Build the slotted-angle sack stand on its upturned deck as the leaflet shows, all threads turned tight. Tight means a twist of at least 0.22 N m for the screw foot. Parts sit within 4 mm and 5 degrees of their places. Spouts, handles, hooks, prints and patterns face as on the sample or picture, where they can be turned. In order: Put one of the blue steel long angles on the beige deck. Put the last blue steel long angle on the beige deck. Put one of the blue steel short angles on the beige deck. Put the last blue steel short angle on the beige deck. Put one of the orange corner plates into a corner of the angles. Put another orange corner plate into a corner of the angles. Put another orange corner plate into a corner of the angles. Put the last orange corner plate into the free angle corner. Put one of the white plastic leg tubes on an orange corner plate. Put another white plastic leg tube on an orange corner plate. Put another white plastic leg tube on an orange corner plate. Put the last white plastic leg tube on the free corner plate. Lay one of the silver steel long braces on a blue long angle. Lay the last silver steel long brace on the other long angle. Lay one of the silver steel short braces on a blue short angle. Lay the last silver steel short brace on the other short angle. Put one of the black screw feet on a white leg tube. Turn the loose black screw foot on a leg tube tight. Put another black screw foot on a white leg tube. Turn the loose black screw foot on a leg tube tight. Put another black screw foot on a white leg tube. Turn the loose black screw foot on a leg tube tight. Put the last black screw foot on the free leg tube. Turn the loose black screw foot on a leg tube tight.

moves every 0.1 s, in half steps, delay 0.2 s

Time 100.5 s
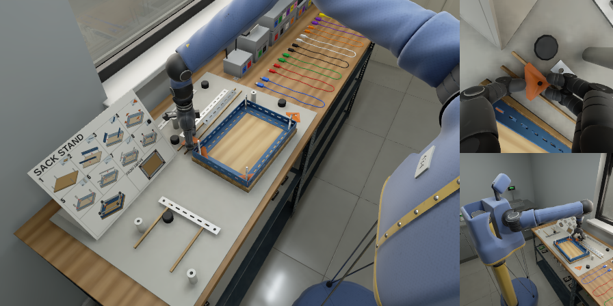C550 R456745470500600500489500599033t500470659i515525660m485527660e542596494

Rt500502500i500499500m500497500
Rt500502499m500497499
Rt500503499i500498499
Rm500497499
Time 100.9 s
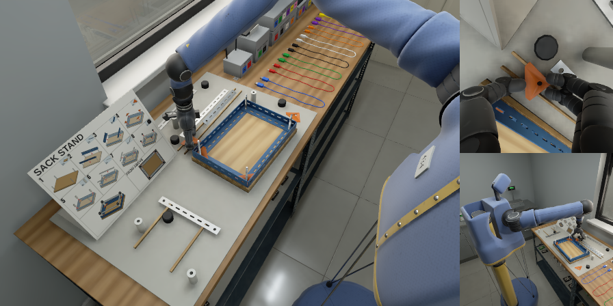C550 R456745470500600500489500599032t500471659i515525660m485526660e542596494

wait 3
Rm500496498
hold
hold
R500484498t500504498
R502466498
R510438499500504500500i500497499
R524420499500510500500
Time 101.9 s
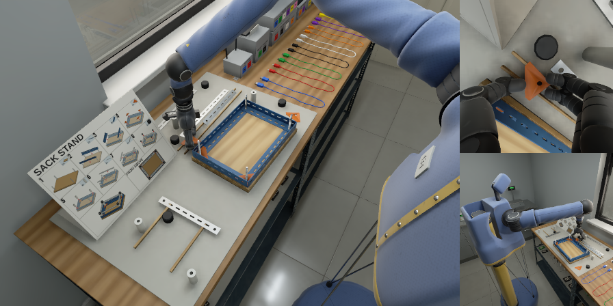C550 R456744470500600500489500599032t500471659i515525660m485526660e543595494

R550424501500522500500
R574440504500534500500
R602460508500546498500e585488549
R624474509498554498500e603494554
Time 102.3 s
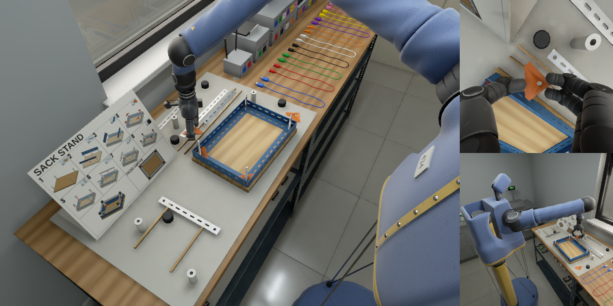C550 R461730470500600500498500600032t500471659i515525660m485526660e551587499

R632480510498558498500
R636480510500562498500
R636480510500562498500
R638482510498562498500e630516540
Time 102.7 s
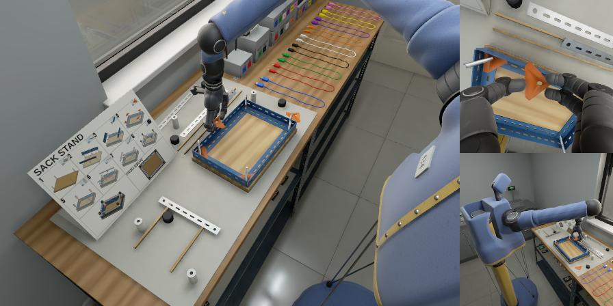C550 R486723473500600500536500593032t500471659i515525660m485526660e574585511

R636482510498560498500e630516532
R636480510500560498500e635526526
R632480510500560498500e641530520
R626482509498556498500e636534510
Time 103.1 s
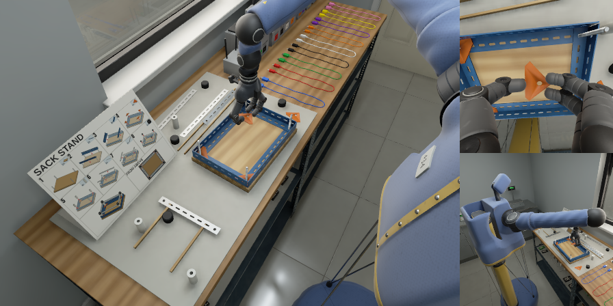C550 R515719476499600500574501567032t500471659i515525660m485526660e604588520

R610486508498548496500
R592488505500540496500
R568494504500532498500
R548502503500522498500
